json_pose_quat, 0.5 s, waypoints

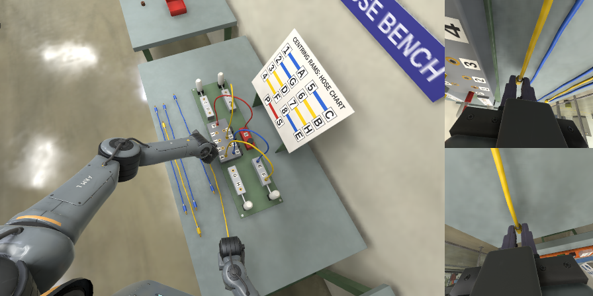R 62 -69 46, -42 -18 -89, 39 -92 0, 14. L 538 218 47, 41 33 -85, -62 78 0, 14. Base. Camera 213 16 971, 35 11 -93, 29 -96 0
{"right": {"position": [0.062, -0.069, 0.046], "rotation": [0.046, 0.953, 0.193, -0.227], "gripper": 0.014}, "left": {"position": [0.538, 0.218, 0.047], "rotation": [0.259, -0.318, 0.907, 0.090], "gripper": 0.014}, "base": [0.000, 0.000, 0.000]}

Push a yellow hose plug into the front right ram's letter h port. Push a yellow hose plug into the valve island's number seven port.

{"right": {"position": [0.126, -0.065, 0.097], "rotation": [0.001, 0.996, 0.089, -0.008], "gripper": 0.000}, "left": {"position": [0.543, 0.233, 0.097], "rotation": [0.045, -0.507, 0.860, 0.026], "gripper": 0.000}}
